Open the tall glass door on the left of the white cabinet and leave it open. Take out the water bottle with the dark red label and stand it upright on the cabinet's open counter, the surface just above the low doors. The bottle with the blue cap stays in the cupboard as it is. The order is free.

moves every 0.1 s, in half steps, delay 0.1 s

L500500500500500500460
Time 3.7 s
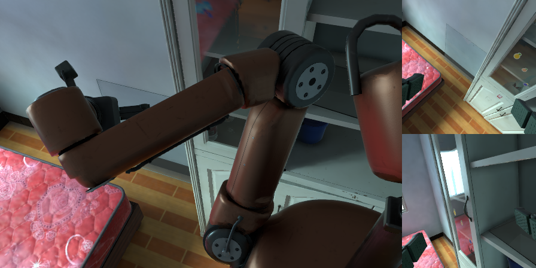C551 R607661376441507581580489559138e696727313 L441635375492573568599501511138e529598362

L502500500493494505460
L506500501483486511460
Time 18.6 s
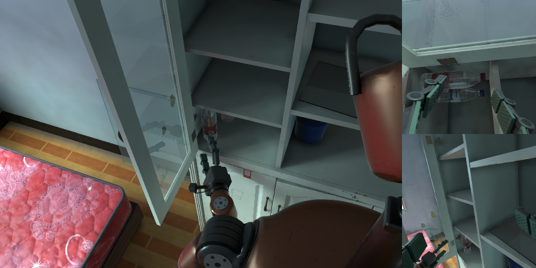C551 R607661376441507581580489559138e696727313 L487766449476514596545414524079e449772319

L556554599456476593500
L558546597455476592500
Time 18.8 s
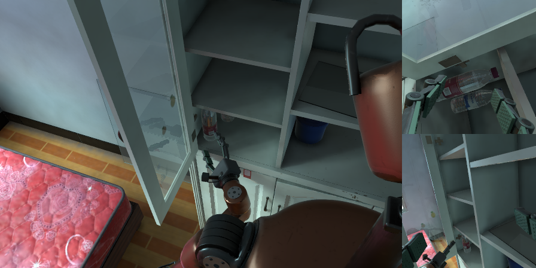C551 R607661376441507581580489559138e696727313 L491771457465517592563432536079e456776333

L558540595455476588500
L554530586457478581500
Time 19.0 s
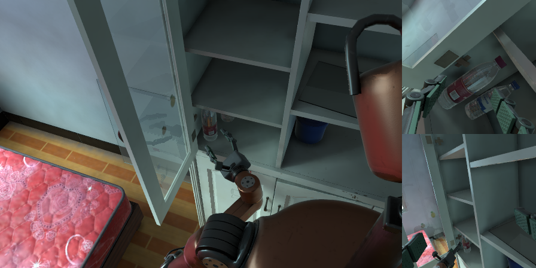C551 R607661376441507581580489559138e696727313 L496775465455518587575454548079e465778346

L548522577461480571500
L538516560468484558500
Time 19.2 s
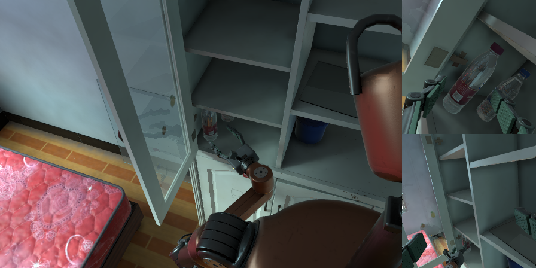C551 R607661376441507581580489559138e696727313 L500777472446516582579477557079e474777357

L529512545474490543500
L516506528484494527500
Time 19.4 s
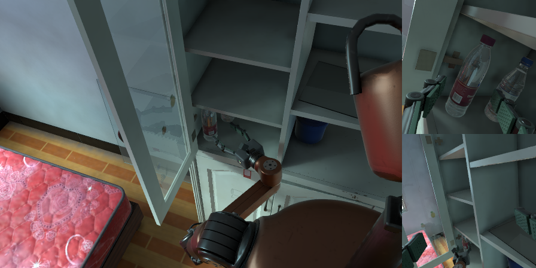C551 R607661376441507581580489559138e696727313 L503778476440514579579493561079e479776364

hold
hold
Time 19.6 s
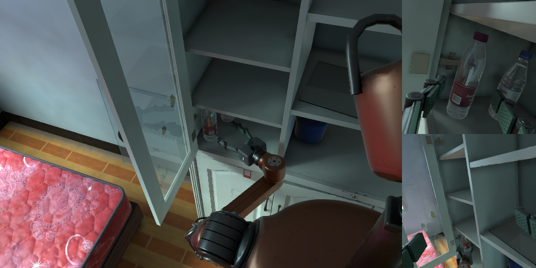C551 R607661376441507581580489559138e696727313 L504778478439514578578499562079e482776366

hold
L500500500
L500500500500500500500
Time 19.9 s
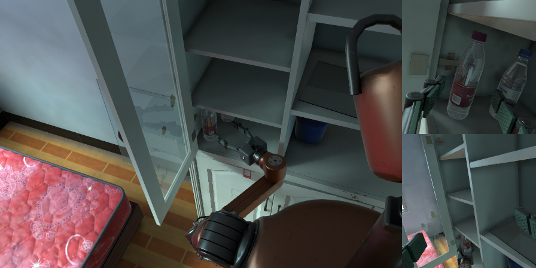C551 R607661376441507581580489559138e696727313 L504778478439514578578500562079e482776366

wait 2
L489502512
L477504528
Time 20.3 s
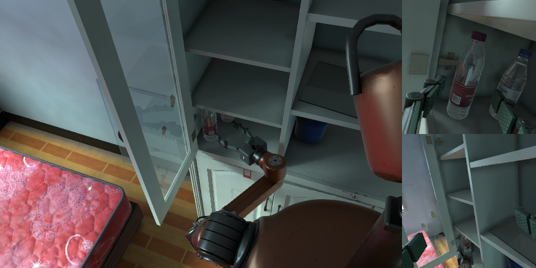C551 R607661376441507581580489559138e696727313 L504778478439514578578500562079e482776367

L461508547
L449510560
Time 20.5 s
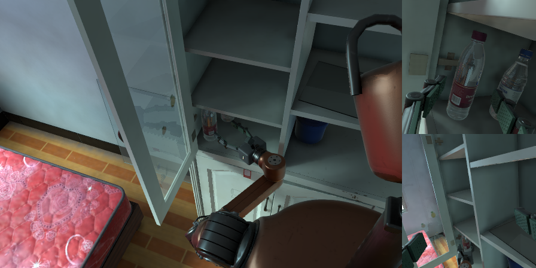C551 R607661376441507581580489559138e696727313 L502779480438514578578500562079e481775368

L444512565
L445512563
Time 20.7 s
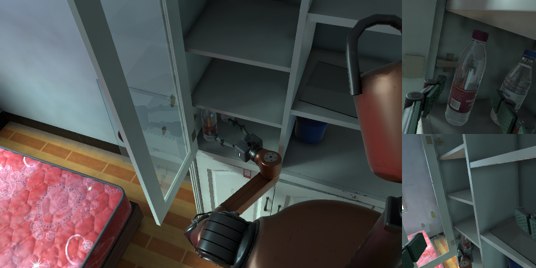C551 R607661376441507581580489559138e696727313 L498780485438514578578500562079e479773370

L450510558
L457508554
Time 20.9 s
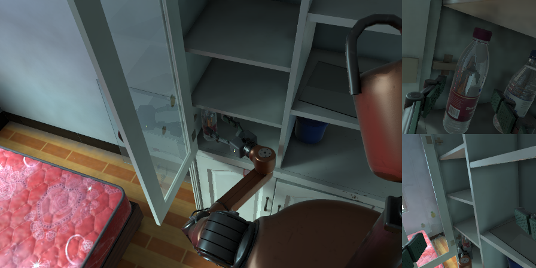C551 R607661376441507581580489559138e696727313 L494781490438514577578500562079e478772373

L461508547
L469506538
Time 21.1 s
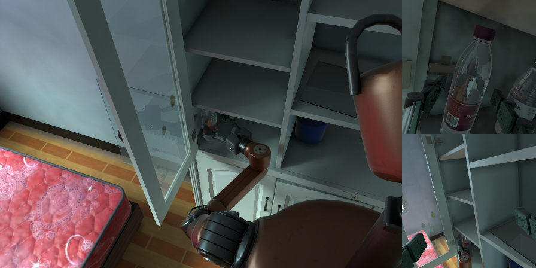C551 R607661376441507581580489559138e696727313 L490781494438514578578500562079e477771375

L478504526
hold
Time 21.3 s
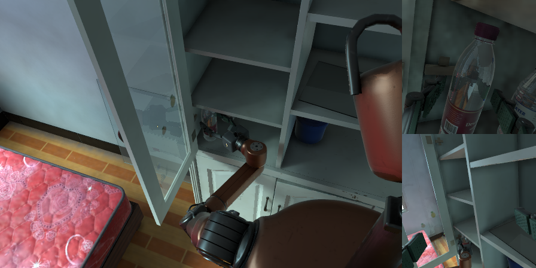C551 R607661376441507581580489559138e696727313 L488782497438514578578500562079e477770376

hold
L500500500500500500472
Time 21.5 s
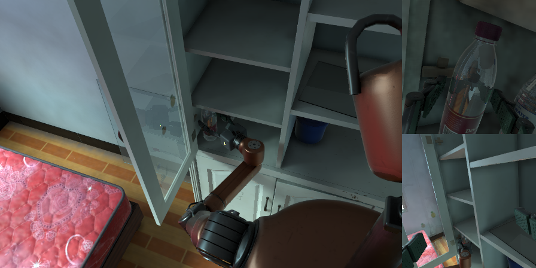C551 R607661376441507581580489559138e696727313 L487782499438514578578500562079e477770376

hold
hold
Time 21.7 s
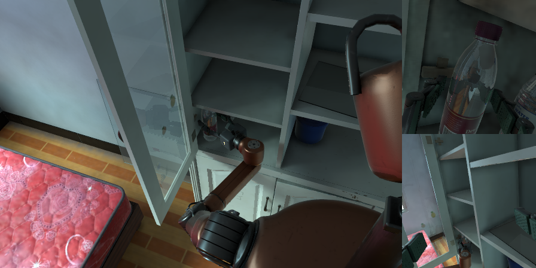C551 R607661376441507581580489559138e696727313 L487782499438514578578500562075e477770376

hold
hold
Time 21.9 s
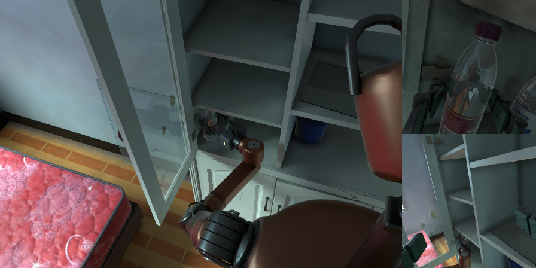C551 R607661376441507581580489559138e696727313 L487782499438514578578500562061e477770377

hold
hold
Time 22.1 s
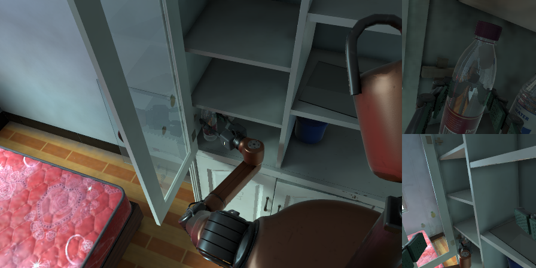C551 R607661376441507581580489559138e696727313 L487782499438513578578500562057e477770377

hold
hold
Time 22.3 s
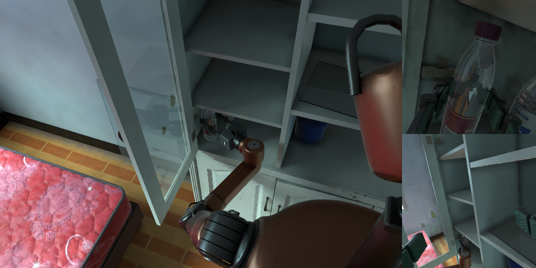C551 R607661376441507581580489559138e696727313 L487782499438513578578500562055e477770377

hold
hold
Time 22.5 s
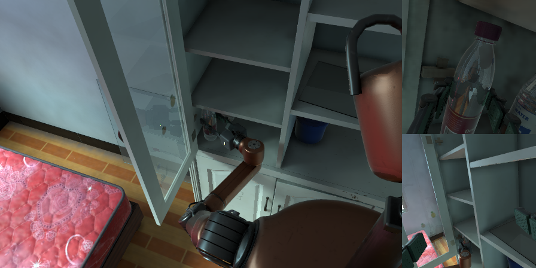C551 R607661376441507581580489559138e696727313 L487782499438513578578500562055e477770377

L500496500
L500490500
L500486500
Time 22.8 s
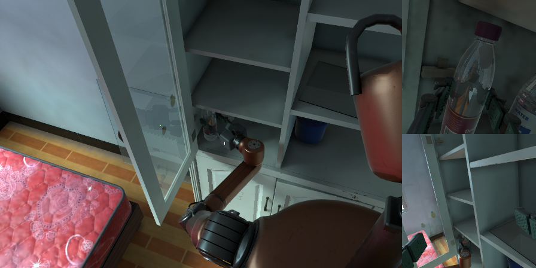C551 R607661376441507581580489559138e696727313 L487782499438514578578500562055e477770377

L500484500
L500484498
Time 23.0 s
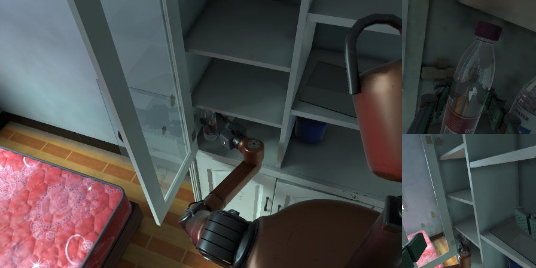C551 R607661376441507581580489559138e696727313 L487781499438514577578500562055e477769377

hold
hold
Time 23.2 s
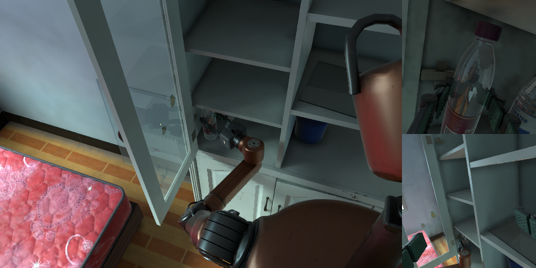C551 R607661376441507581580489559138e696727313 L487780499438514578578500562055e476769377

L500496500
hold
